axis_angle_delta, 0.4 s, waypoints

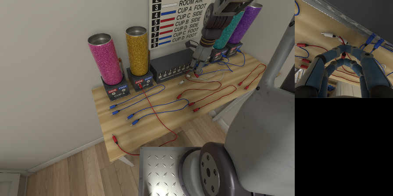R 778 -72 87, 2 -3 -100, 82 -57 3, 0, tips 19 -4 147, 18 6 147, -18 4 144, -18 -6 144. Base. Head 0 55. Camera 304 190 493, 58 0 -82, 0 -100 0

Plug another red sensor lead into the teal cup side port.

position: 3.0 -7.1 0.1; rotation: -0.04 0.03 1.00 44.1; thumb: 0.0 2.2 -1.3; index: 0.0 -3.2 -2.0; middle: 0.0 -2.3 -1.4; ring: 0.0 2.3 -1.4
base: 0.0 0.0 0.0
